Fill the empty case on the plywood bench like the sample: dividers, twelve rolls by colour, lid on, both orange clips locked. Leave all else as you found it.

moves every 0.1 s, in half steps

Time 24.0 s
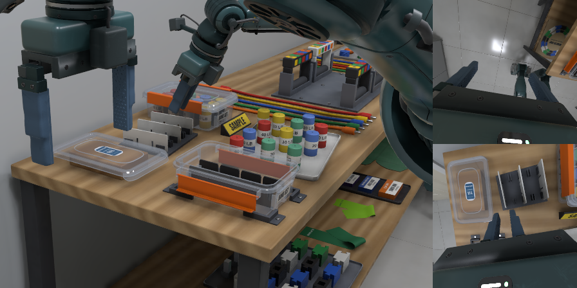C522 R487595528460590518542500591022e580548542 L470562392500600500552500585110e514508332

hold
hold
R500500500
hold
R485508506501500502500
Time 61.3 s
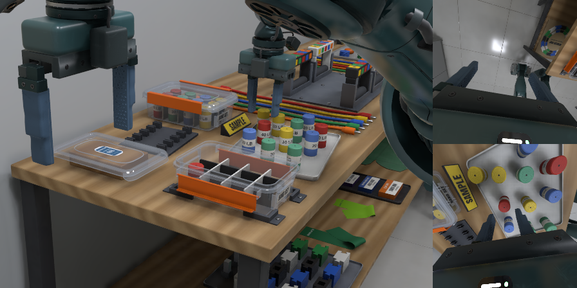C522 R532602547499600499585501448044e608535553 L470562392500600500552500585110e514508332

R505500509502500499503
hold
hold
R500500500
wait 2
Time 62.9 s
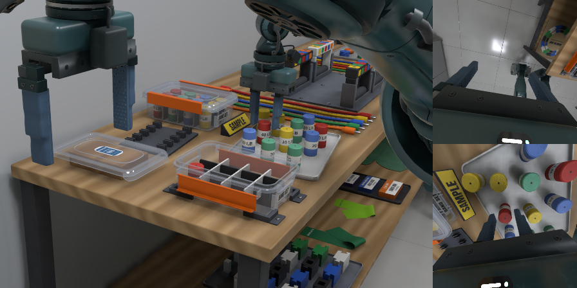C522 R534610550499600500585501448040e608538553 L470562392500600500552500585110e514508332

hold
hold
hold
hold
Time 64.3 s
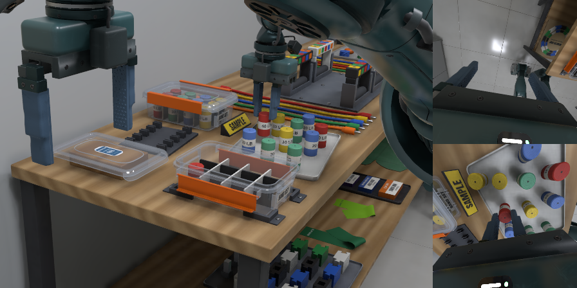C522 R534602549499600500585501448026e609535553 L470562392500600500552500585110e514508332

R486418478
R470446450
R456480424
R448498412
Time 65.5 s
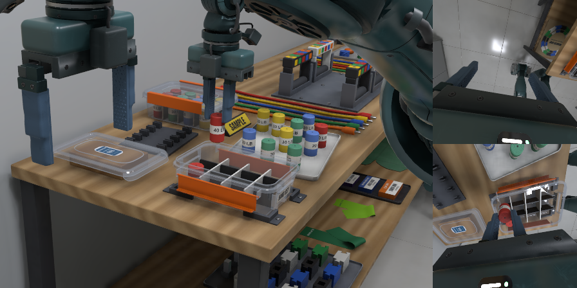C522 R507591503500600500585500448026e573527534 L470562392500600500552500585110e514508332

R477530458
R489524483
hold
R500500500
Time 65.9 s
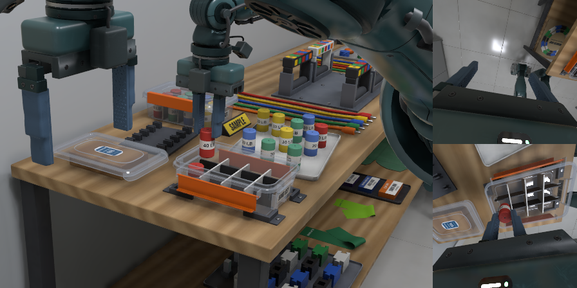C522 R502596495499600500585501448026e568530531 L470562392500600500552500585110e514508332

hold
R500502500
R499520503499500498500
R501540502
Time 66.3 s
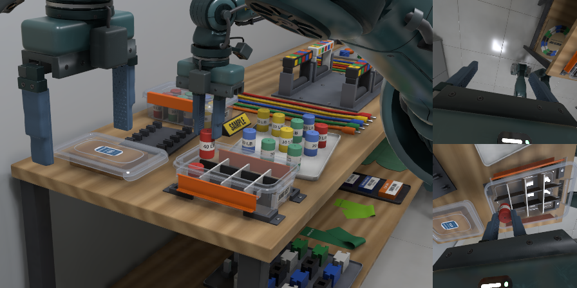C522 R503597495500600500585500448026e568531531 L470562392500600500552500585110e514508332

R500550500
R500548500e495518498
R500542500e497514499
R500534500500500500510
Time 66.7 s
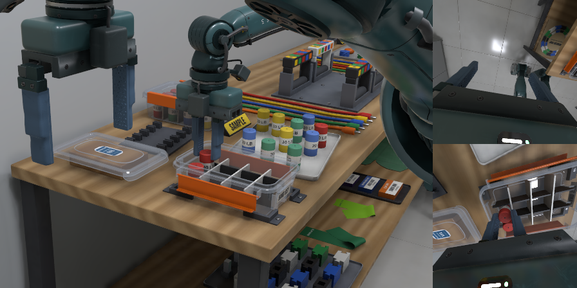C522 R502607495500600500585500448026e567535531 L470562392500600500552500585110e514508332

R500520500500500500505
hold
hold
hold
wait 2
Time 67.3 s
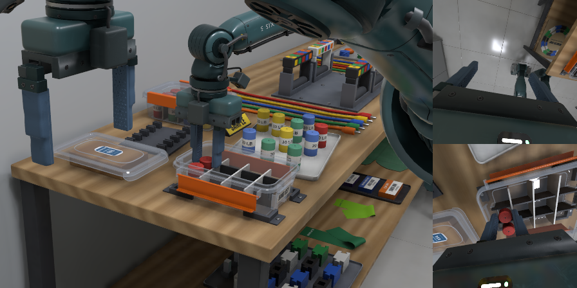C522 R502610495500600500585500448031e567536530 L470562392500600500552500585110e514508332

R500470500
R505444504
R528446521
R553462542
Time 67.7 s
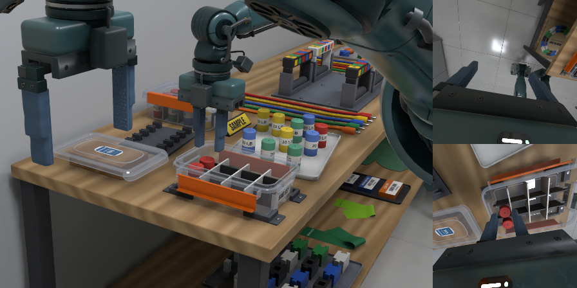C522 R505601497500600500585500448031e570532533 L470562392500600500552500585110e514508332

R568480558
R576494564
R577502563e581496549
R578502564e585494543
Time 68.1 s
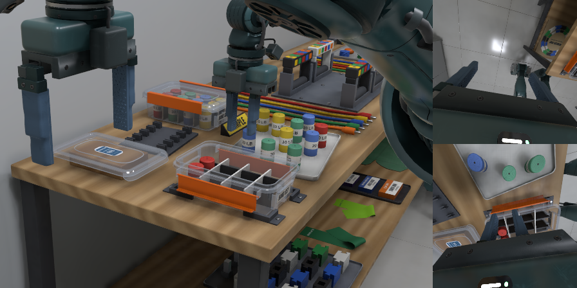C522 R518599509500600500585500448031e587530545 L470562392500600500552500585110e514508332

R578502564
R577502563500500500505
R578506564
R577506563500500500504
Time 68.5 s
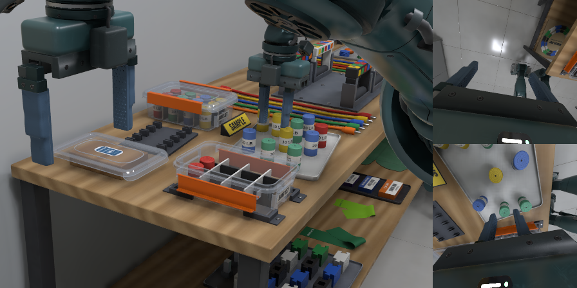C522 R537600525499600499585501448036e607531552 L470562392500600500552500585110e514508332

R577508565
R578508564501500497504e591512508
R577508563e590510501
R574506560
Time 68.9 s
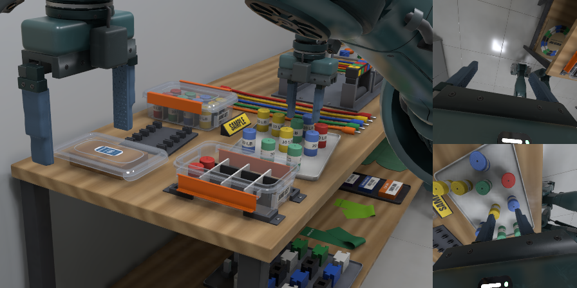C522 R554601539500600500585500448044e627534554 L470562392500600500552500585110e514508332

R562506551500500500500
R546506539
R525502521
R507500508500500500503
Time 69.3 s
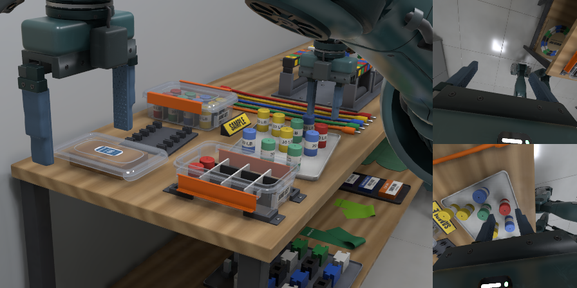C522 R564602547499600499585500448044e640538553 L470562392500600500552500585110e514508332

R498500501
hold
hold
hold
R502518499500502500494
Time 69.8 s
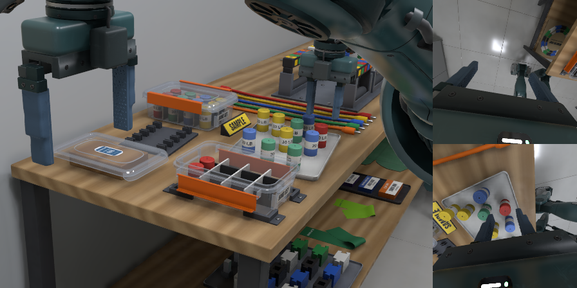C522 R564602547499600499586500448047e640538553 L470562392500600500552500585110e514508332

R502534499
R502536499
R500526500
R500514500
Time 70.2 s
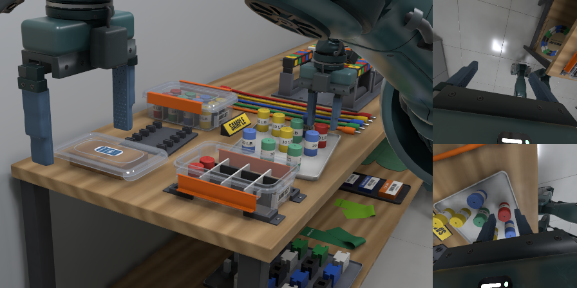C522 R565609547499600499585500447041e639539553 L470562392500600500552500585110e514508332

hold
hold
R500500500502500499481
hold
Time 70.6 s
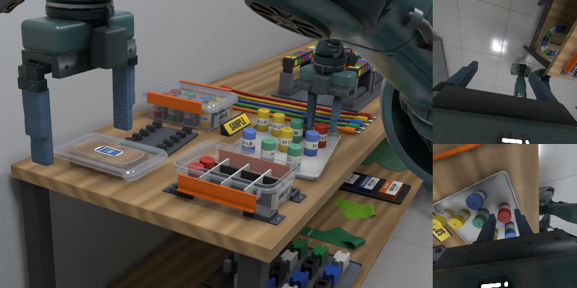C522 R565610547500600500585500447037e639539553 L470562392500600500552500585110e514508332

R500498500
hold
hold
hold
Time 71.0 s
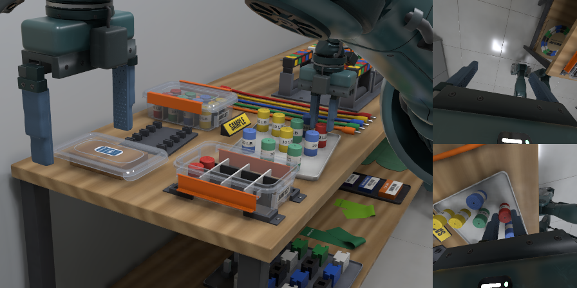C522 R565610547500600500585500447026e639539553 L470562392500600500552500585110e514508332

R498466501
R497434499
R492416493
R481418485e482472501
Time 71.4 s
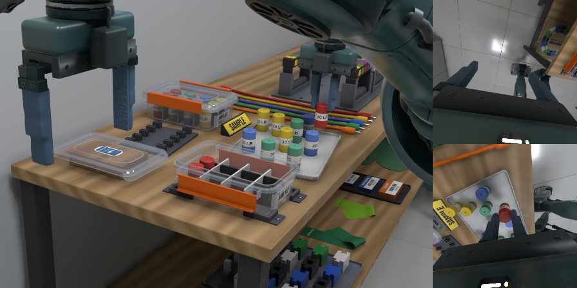C522 R563595546499600500585501447026e639537553 L470562392500600500552500585110e514508332

R454446466e450464504
R431480449
R420498441
R419500439498498501500
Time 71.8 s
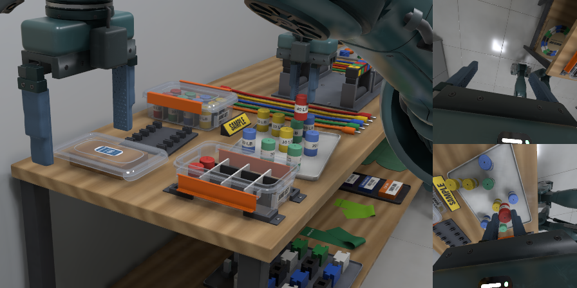C522 R549591535500600500585500448026e624530554 L470562392500600500552500585110e514508332

R421500438
R422500440e407480485
R420502441e405480477
R419502439
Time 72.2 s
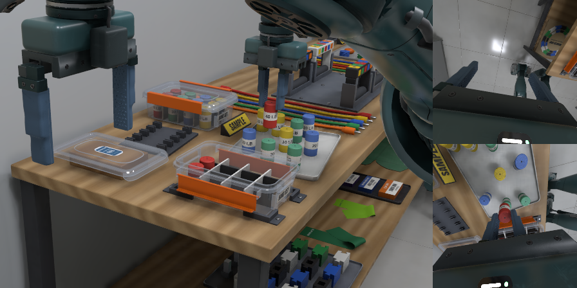C522 R531591522500600500585500448026e603526551 L470562392500600500552500585110e514508332

R419502439
R420500441
R420500441
R425504443
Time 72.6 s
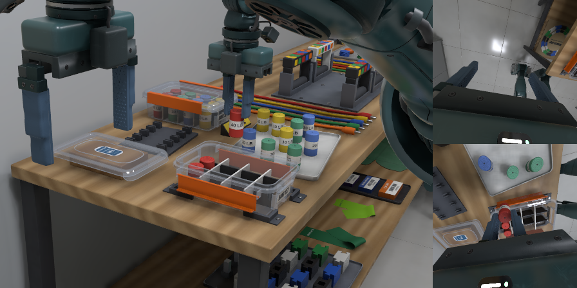C522 R514591508500600500585500448026e584526542 L470562392500600500552500585110e514508332

R441516455
R464530472
R484524488
hold
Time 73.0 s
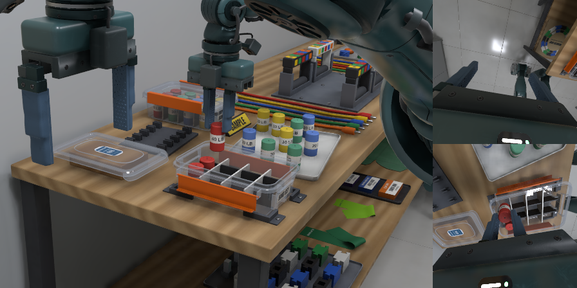C522 R507596503500600500585500448026e574529536 L470562392500600500552500585110e514508332

hold
hold
R498520501
R498540501
R500550500
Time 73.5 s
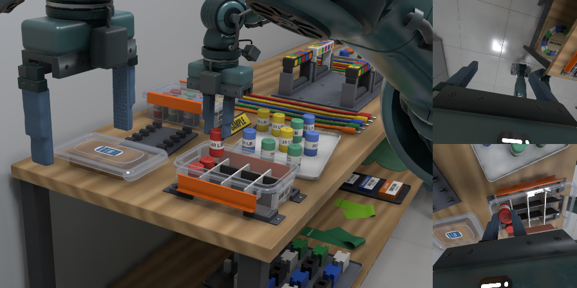C522 R507600503500600500585500448026e574531536 L470562392500600500552500585110e514508332

R500548500e495514498
R502544499e495514498
R500534500500500500510
R500518500500500500505
